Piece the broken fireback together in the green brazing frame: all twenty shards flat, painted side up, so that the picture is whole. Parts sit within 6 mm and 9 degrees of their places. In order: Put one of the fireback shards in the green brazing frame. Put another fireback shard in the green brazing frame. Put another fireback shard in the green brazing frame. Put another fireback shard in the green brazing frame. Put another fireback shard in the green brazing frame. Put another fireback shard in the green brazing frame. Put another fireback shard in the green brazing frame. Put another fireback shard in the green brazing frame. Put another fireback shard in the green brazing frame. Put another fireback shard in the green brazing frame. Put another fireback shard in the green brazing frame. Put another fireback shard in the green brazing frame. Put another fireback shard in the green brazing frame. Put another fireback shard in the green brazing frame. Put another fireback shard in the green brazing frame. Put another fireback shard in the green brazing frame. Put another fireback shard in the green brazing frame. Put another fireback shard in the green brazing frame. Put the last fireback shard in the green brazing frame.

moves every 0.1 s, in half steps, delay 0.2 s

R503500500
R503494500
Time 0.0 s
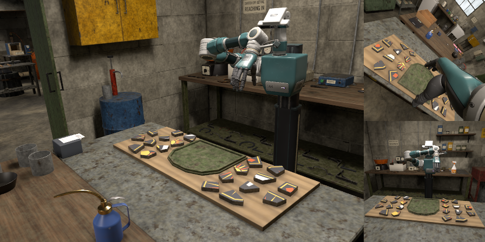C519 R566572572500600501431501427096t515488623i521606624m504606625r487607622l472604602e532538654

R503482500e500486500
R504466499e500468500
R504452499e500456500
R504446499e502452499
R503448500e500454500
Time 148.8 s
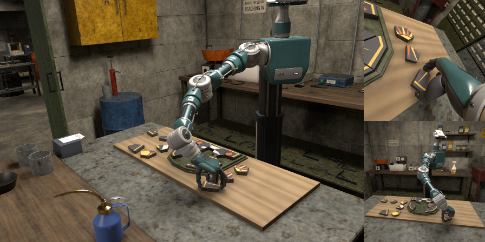C519 R517649501500600501599500487064t515510625i523591625m507588625r490540566l479539560e516571571

Rt501515498i500496500m500493499r500500499l500500499
Rt502531494i499490499m499487497r500500497l500500497
Rt503540490i499483499m499482496l501500497
Rt503538490i499483498m499481496r500500497
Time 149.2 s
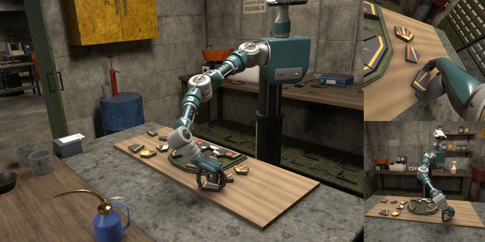C519 R517649501500600501599500487062t515509625i524586626m507587626r490540566l479539560e516571572

Rt503538490i499481498m500479496r500500497l501501497
hold
Rr500500497
Rr500500497l500500498
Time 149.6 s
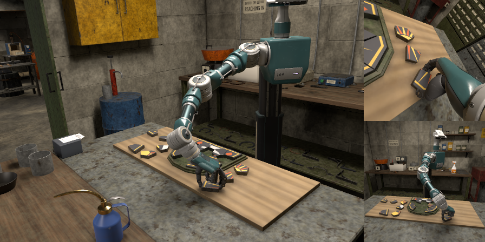C519 R517649501500600501599500487058t515513624i524585625m506586625r490540562l479539556e516571572

R505496504
Rr500501497l500500498
hold
hold
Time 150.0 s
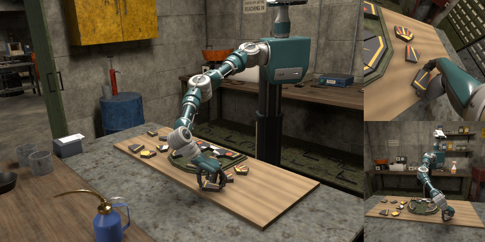C519 R517649501500600501599501487058t515513625i524585625m507586625r490540559l479540553e516571572

R502490503r499501499l500501499
R502480506
R500460507
R497444517500498500500r500501499l500501499
R482438544500488500500e463462534
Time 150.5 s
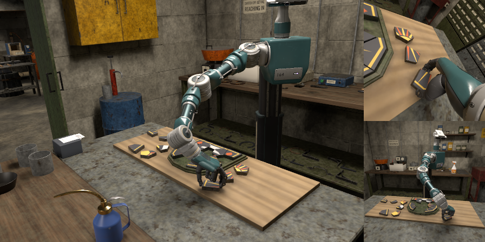C519 R517648501500600501599501487058t515513625i524585625m507586625r490542557l479541551e515570572

R467448575500480500500
R456468597500474500500
R455484603500470500500
R455494603502470499500
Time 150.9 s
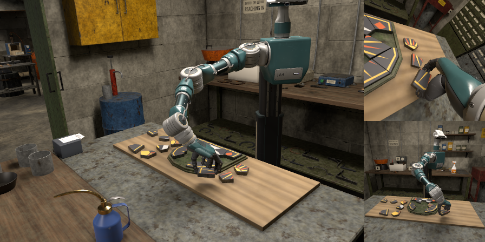C519 R512637511499600501600501496058t515513625i524585625m507586625r490542556l478542550e507563580

R455496603502470499500
R454498604502470499500
R454496604500470500500
R454498604500470500500
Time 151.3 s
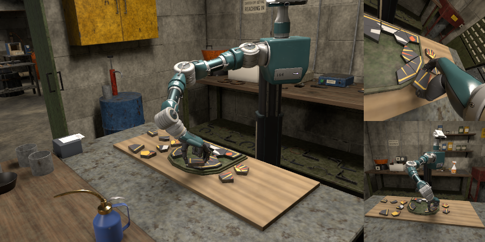C519 R504636529500600501599500514058t515513625i524585625m507586625r490542556l478542550e500559594

R455502603502470499500
R460508592502472499500
R467512578502476499500
R479516554501482502500
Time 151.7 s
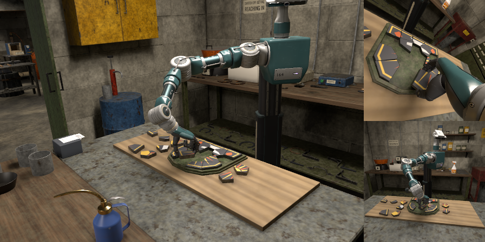C519 R493637552500600501593500536058t515513625i524585625m507586625r490542556l478542550e496554606

R489516530501490502500
R498508511
R501500504500498500500
hold
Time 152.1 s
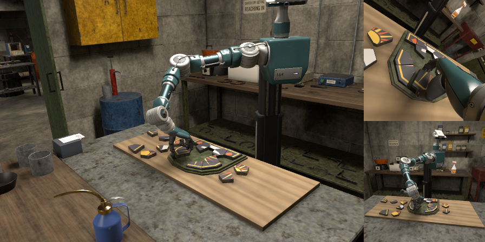C519 R489641561500600501589500546058t515513625i524585625m507586625r490542556l478542550e495552610

hold
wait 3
R503498500
hold
hold
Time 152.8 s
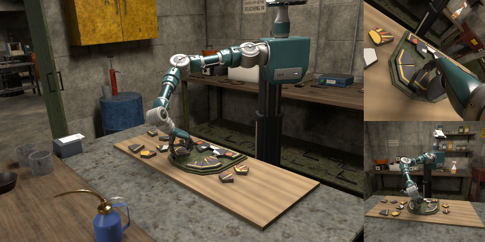C519 R489641561500600501588500547058t515513625i524585625m507586625r490542556l478542550e495552610

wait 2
R502498503500498500500
R502502503500496500500
R502506503
R502508503
R501508504
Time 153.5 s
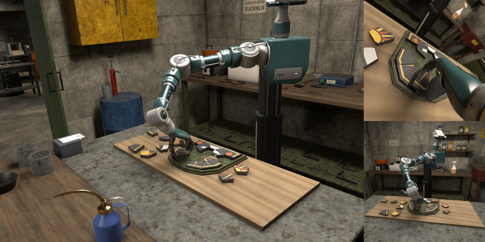C519 R489641561500600501588499548058t515513625i524585625m507586625r490542556l478542550e495552609

R501506504
R501506504
R500506503
R500506503
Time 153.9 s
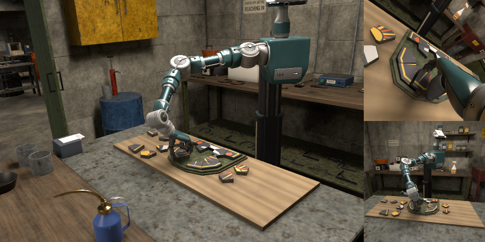C519 R489644561500600501588499548058t515513625i524585625m507586625r490542556l478542550e495553608

R500504503
R502502503
hold
hold
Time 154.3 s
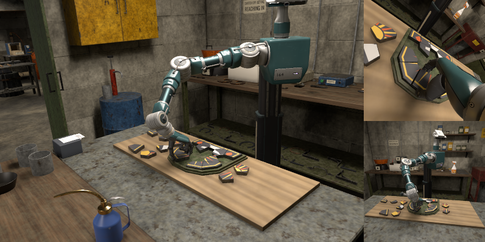C519 R488646561500600501588499548058t515513625i524585625m507586625r490542556l478542550e495554608

hold
Rt501530494i499486499m499484497
Rt500510499i499495500m500495499
Rt500499500i500501500m500501500
Rt500499500i500501500m500501500
Rt500499500i500502500m500502500
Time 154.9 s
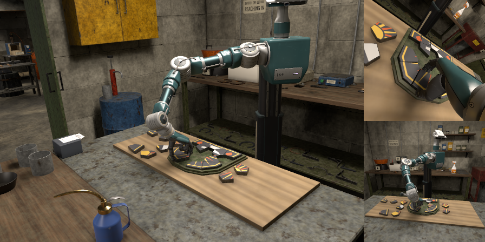C519 R488646561500600501588500548059t515512625i524585625m507587625r490542556l478542550e495554608

Rt500499500i500502500m500502500
Rt500494500i500505500m500505500r500499502l500499501
Rt500487499i500510500m500510500r500497503l501497503
Rt500484499i500513500m500514500r500498506l500499504
Rt500484499i500514499m500513500l500499503
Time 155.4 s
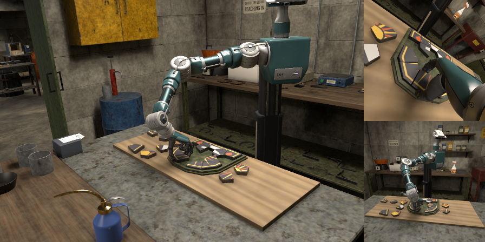C519 R488646561500600501588499548066t515509625i524589625m507590625r490542556l478541551e495554608

Rl500500505
Ri500503499r500500502
Ri500499501m499500500r500500502l501500504
R504492502t500501500m499498499r500500502
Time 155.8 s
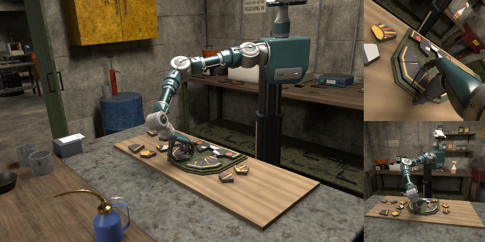C519 R488646561500600501588499548096t515490624i524605624m507605626r490540562l478539555e495554608

R503484505500502500500r500500502
R499466520500514500500m500499500r500500502
R498452538500528500500
R495456558498546501500
